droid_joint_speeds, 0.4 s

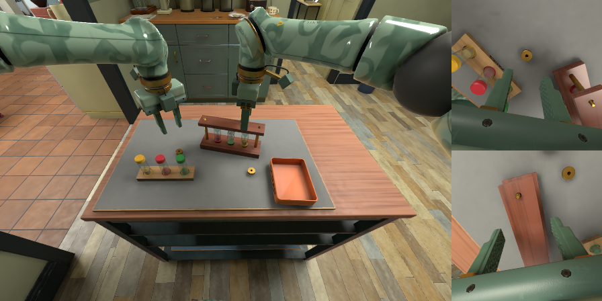R joints 119 4 -106 59 -102 103 -61, 614 -23 928, 0 0 -100, -99 16 0, 64. L joints 127 34 -115 89 137 -94 121, 575 198 917, 0 0 -100, 69 -72 0, 38. Torso joints 204. Camera 207 6 1234, 66 5 -75, 8 -100 0

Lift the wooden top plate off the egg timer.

[-0.12, 0.00, -0.01, 0.02, -0.03, -0.12, 0.08, 0.42, 0.00, 0.00, 0.00, 0.00, 0.00, 0.00, 0.00, 0.65, 0.000]
